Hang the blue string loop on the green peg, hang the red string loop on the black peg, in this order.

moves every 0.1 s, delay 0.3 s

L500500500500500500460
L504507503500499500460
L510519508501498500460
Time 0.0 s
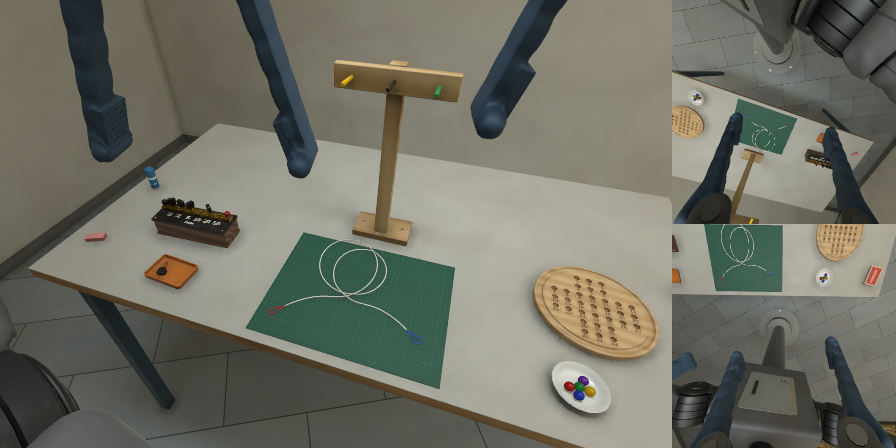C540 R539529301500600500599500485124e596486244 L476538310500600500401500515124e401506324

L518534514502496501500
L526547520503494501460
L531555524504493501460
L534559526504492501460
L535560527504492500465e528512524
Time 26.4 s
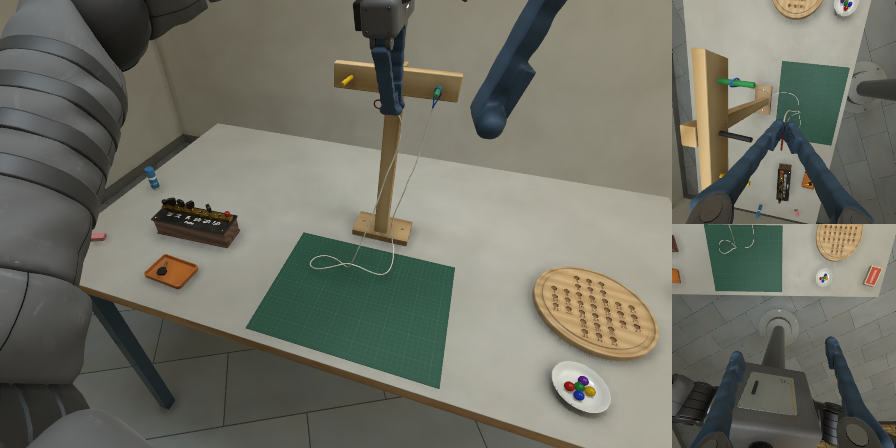C540 R539529301500600500599500485124e596486244 L523564397514599509462514408001e446522350

hold
hold
hold
hold
hold
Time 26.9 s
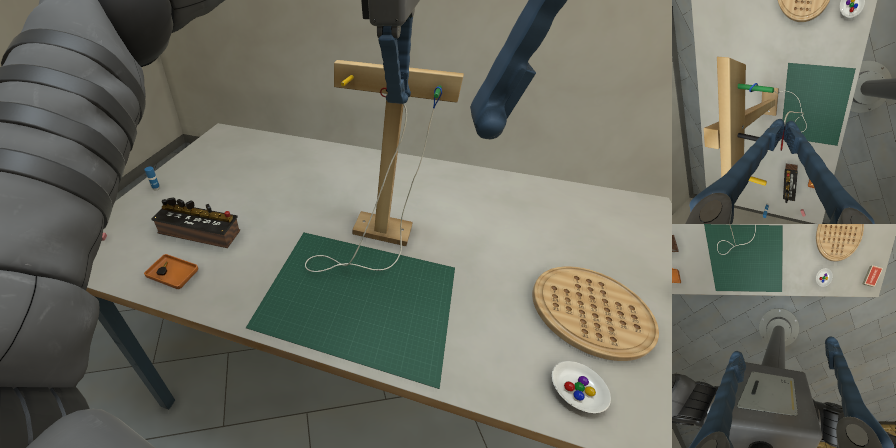C540 R539529301500600500599500485124e596486244 L525563400514598510462515409001e448522350

hold
hold
hold
hold
hold
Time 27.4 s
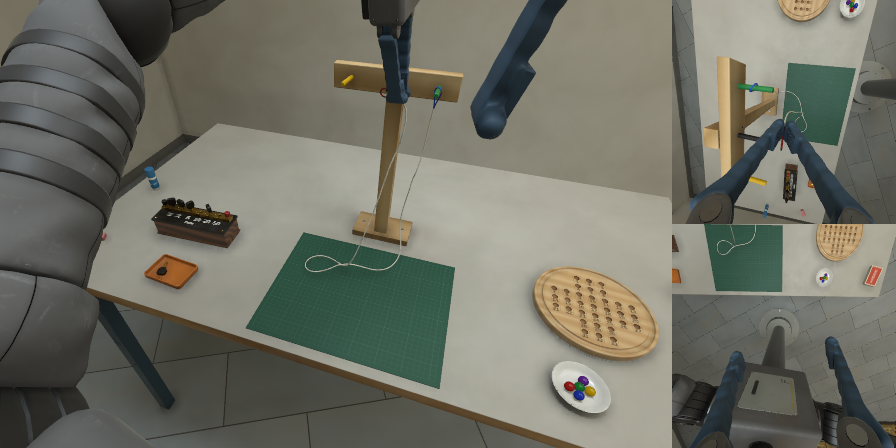C540 R539529301500600500599500485124e596486244 L525563400514598510462515409001e448522350

hold
hold
L502501505
L504502509
L505502512
L505502512
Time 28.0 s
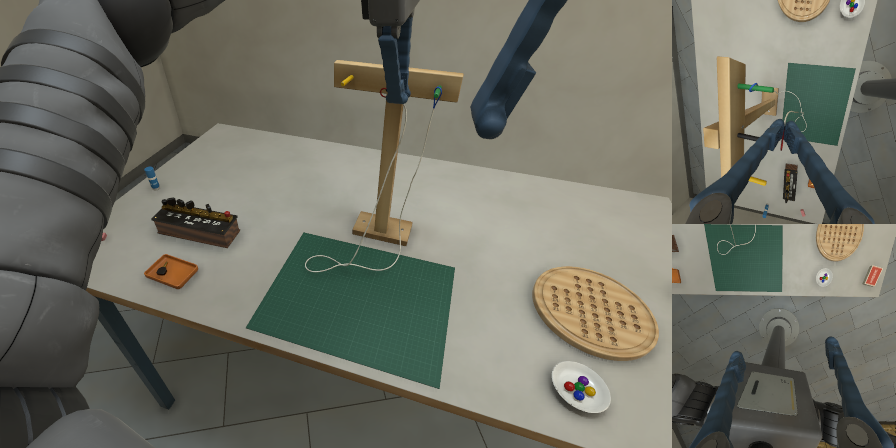C540 R539529301500600500599500485124e596486244 L525563400514598510462515409001e448522350

L504501510
L503501509
L503501509
L503501510
L505501512
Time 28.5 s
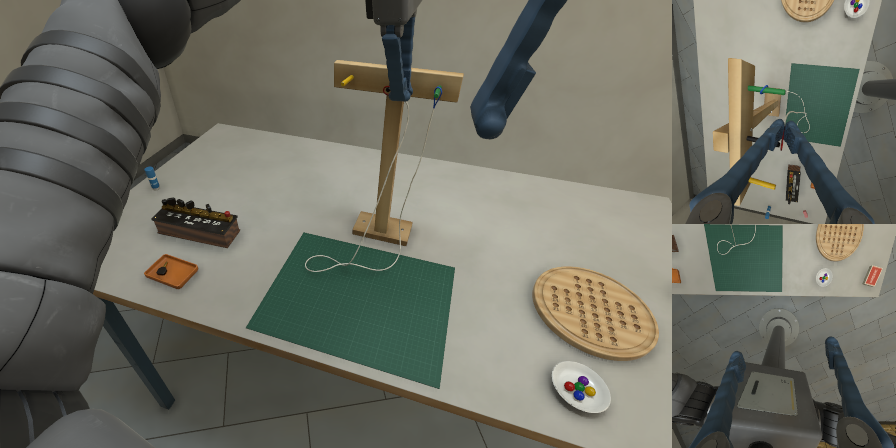C540 R539529301500600500599500485124e596486244 L527564404514599510462514409001e453522350

L506501515
L505501514
L504501512
L502501507
hold
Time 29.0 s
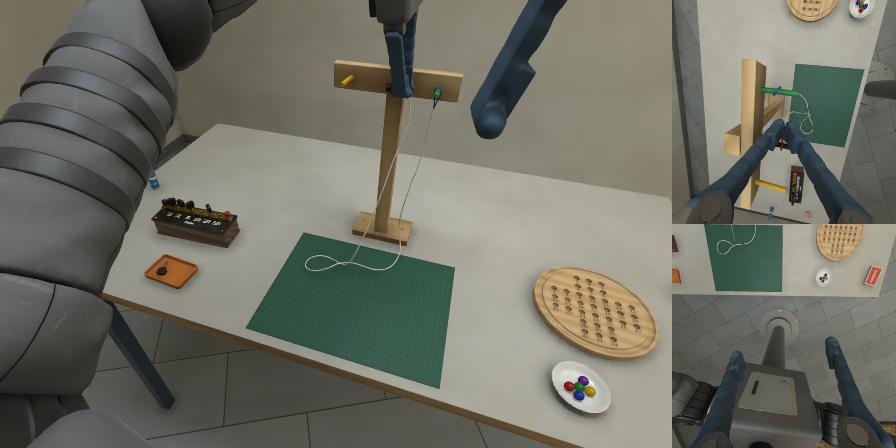C540 R539529301500600500599500485124e596486244 L528564409514599509462514409001e459523350

hold
hold
hold
hold
hold
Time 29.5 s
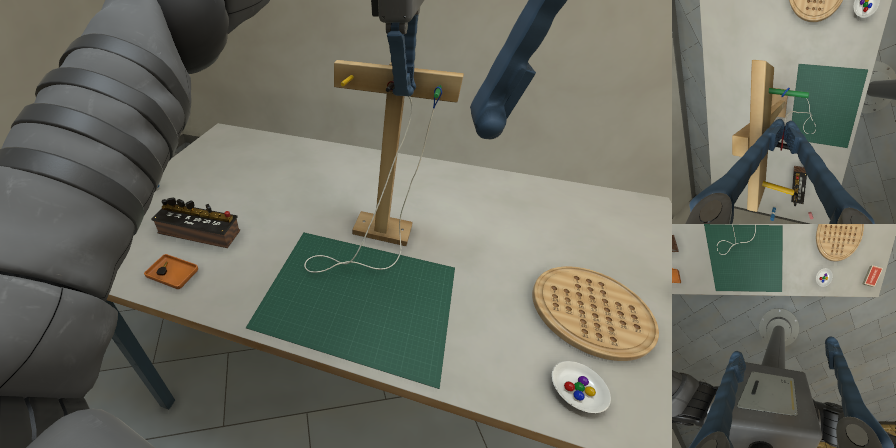C540 R539529301500600500599500485124e596486244 L529565411514598510462515409001e461523349

hold
hold
hold
hold
L500500500500500500510
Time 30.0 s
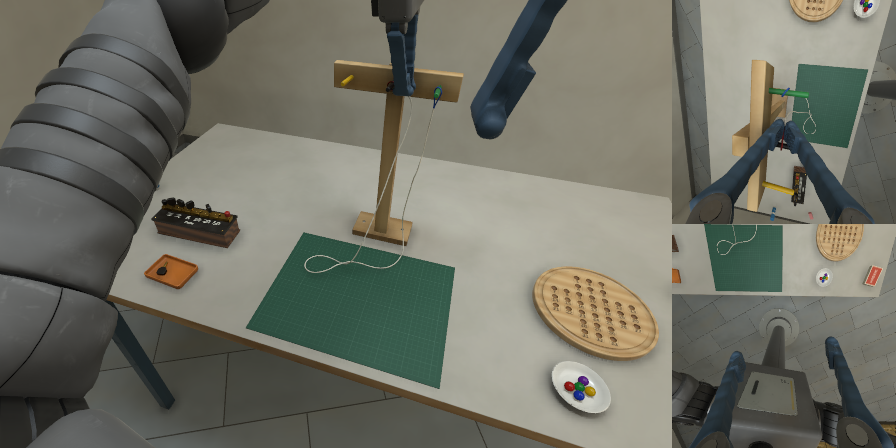C540 R539529301500600500599500485124e596486244 L529565411514598510462515409001e461523349

L500500500500500500507
hold
hold
hold
hold
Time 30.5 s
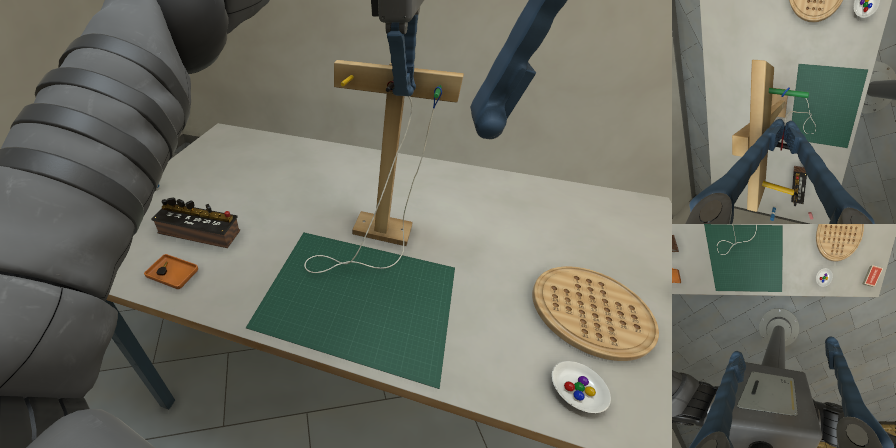C540 R539529301500600500599500485124e596486244 L529565411514598510462515409011e461523349

L500499500
L501493497
L502486492
L500480477
L496478463
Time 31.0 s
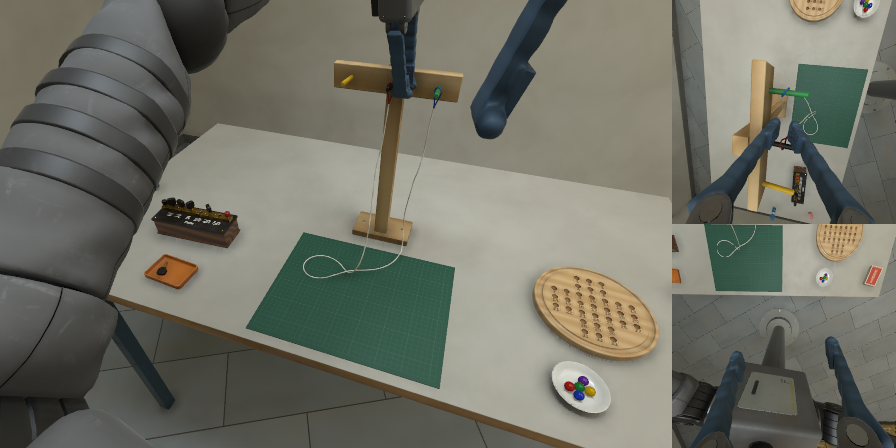C540 R539529301500600500599500485124e596486244 L529564411514598510462515409013e461523349

L490482450
L486488445499500500537
L486495448
L487498456
L491500470
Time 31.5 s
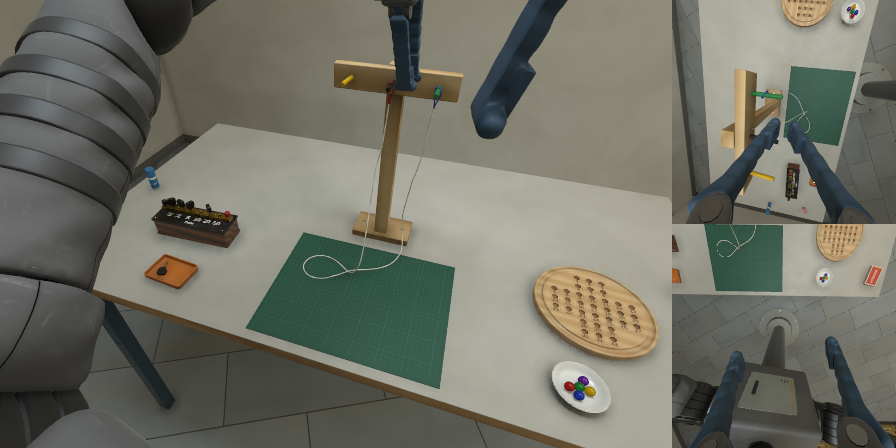C540 R539529301500600500599500485124e596486244 L527557397514598511462515409013e450518348

L495500484
hold
hold
hold
hold
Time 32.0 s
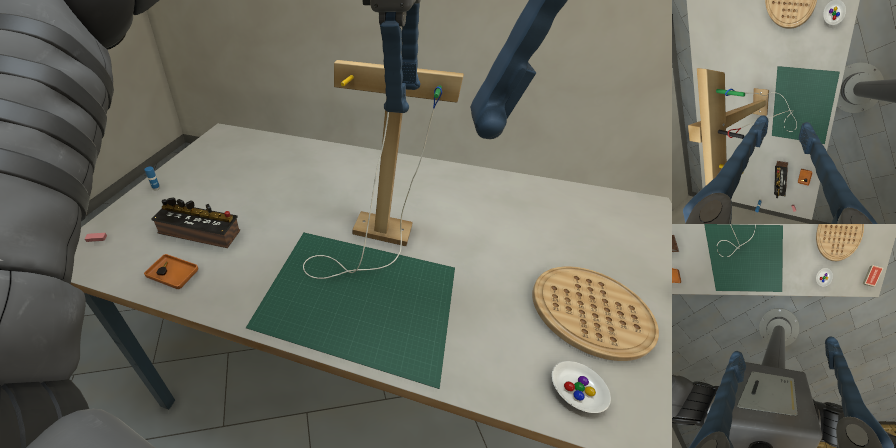C540 R539529301500600500599500485124e596486244 L524556385514598510462515409050e441517347

hold
hold
hold
hold
hold
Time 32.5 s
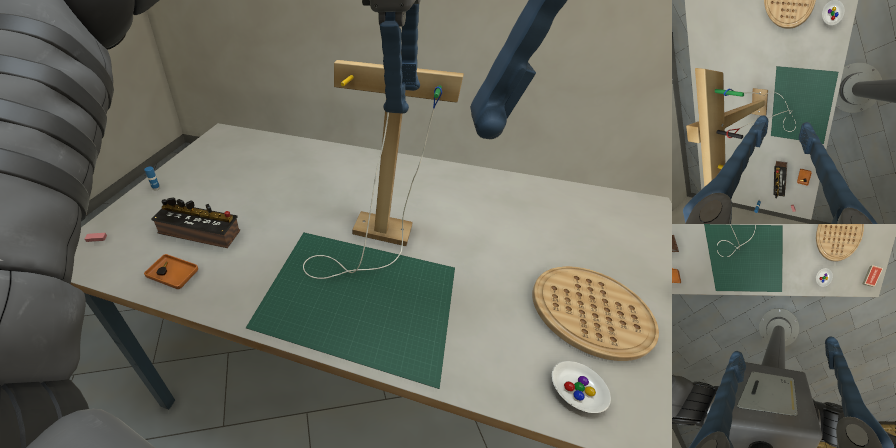C540 R539529301500600500599500485124e596486244 L523556385514599509462514409050e441517347

hold
hold
hold
hold
hold
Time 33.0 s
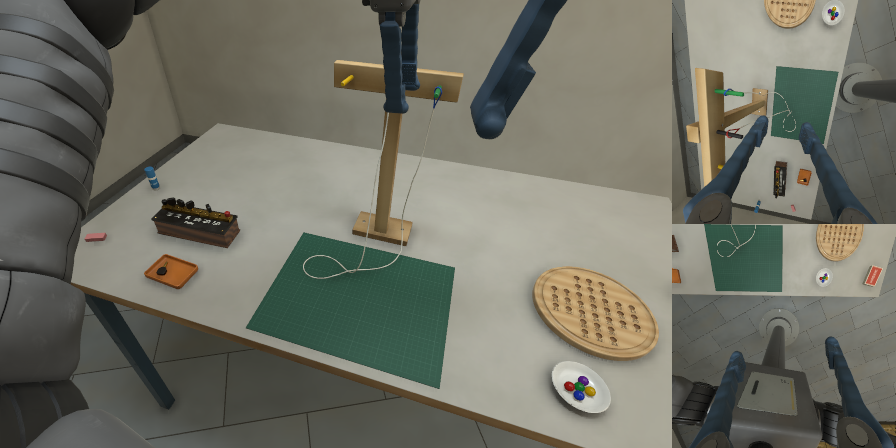C540 R539529301500600500599500485124e596486244 L523556385514599509462514409050e441517347

hold
hold
hold
hold
hold
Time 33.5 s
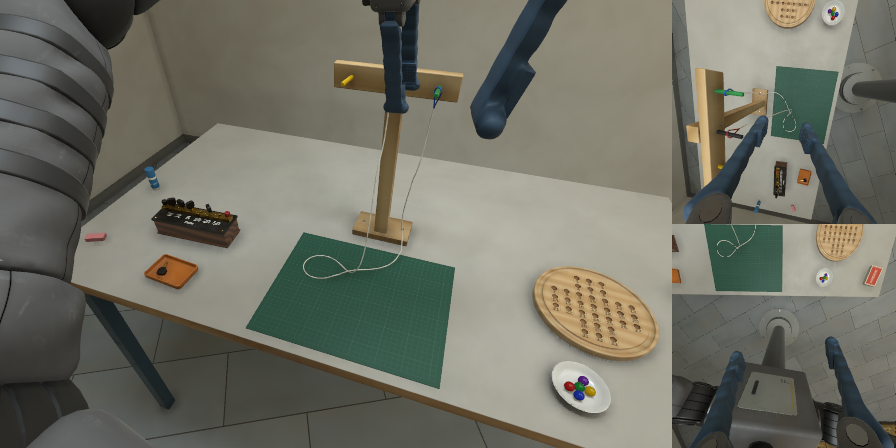C540 R539529301500600500599500485124e596486244 L523556385514599509462514409050e441517347

done
